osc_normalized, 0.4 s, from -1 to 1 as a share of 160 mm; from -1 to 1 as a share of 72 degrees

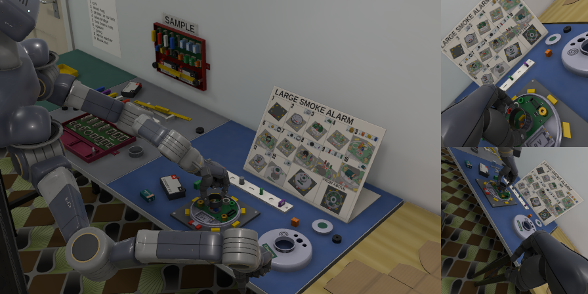R 497 -493 112, 0 0 -100, 50 86 0, 7, tips 15 31 125, 16 62 125, 6 44 74, -10 40 66, -21 39 60. L 525 -103 67, 1 0 -100, -93 -36 -1, 25, tips 15 -19 124, 15 -74 125, 6 -44 65, -10 -42 57, -21 -41 52. Base. Camera 209 -1402 1070, 21 82 -53, 97 -25 -1

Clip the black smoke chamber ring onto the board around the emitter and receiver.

[0.000, 0.000, 0.000, 0.000, 0.000, 0.000, 0.87, 0.000, 0.000, 0.000, 0.000, 0.000, 0.000, 0.000, 0.000, 0.000, 0.000, 0.000, 0.000, 0.000, 0.000, 0.000, 0.000, 0.008, -0.004, 0.000, 0.000, 0.000, 0.79, 0.000, 0.000, 0.000, 0.000, 0.000, 0.000, 0.000, 0.000, 0.000, 0.000, 0.000, 0.000, 0.000, 0.000, 0.000, 0.000, 0.000, 0.000]
